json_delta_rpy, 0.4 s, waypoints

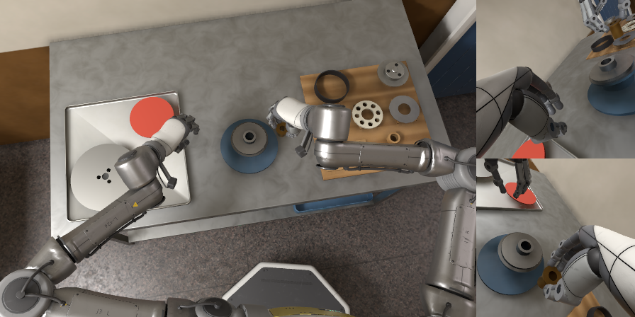R 602 99 148, 1 1 -100, 67 74 1, 29, tips 14 25 134, 26 70 136, 7 71 135, -11 47 60. L 571 360 112, 30 -16 -94, -84 43 -34, 22, tips 15 -32 134, 25 -70 136, 6 -69 136, -11 -70 131. Base. Camera 198 177 1138, 29 4 -95, 7 -100 -2

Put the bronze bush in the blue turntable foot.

{"right": {"position": {"x": -9.5, "y": 84.3, "z": -0.4}, "rotation": {"roll": 0.4, "pitch": -0.3, "yaw": 0.0}, "grip": 0.14, "thumb": {"thumb_x": 1.0, "thumb_y": 10.0, "thumb_z": -2.0}, "index": {"index_x": -0.7, "index_y": -5.7, "index_z": -1.9}, "middle": {"middle_x": -0.1, "middle_y": -4.9, "middle_z": -1.8}, "ring": {"ring_x": 0.0, "ring_y": -0.6, "ring_z": 0.1}}, "left": {"position": {"x": -0.1, "y": 0.0, "z": 0.1}, "rotation": {"roll": -0.1, "pitch": 0.0, "yaw": 0.0}, "thumb": {"thumb_x": -0.4, "thumb_y": 0.1, "thumb_z": 0.0}, "index": {"index_x": 0.1, "index_y": 0.6, "index_z": 0.1}, "middle": {"middle_x": 0.0, "middle_y": -0.2, "middle_z": 0.1}, "ring": {"ring_x": 0.0, "ring_y": -0.1, "ring_z": 0.0}}}
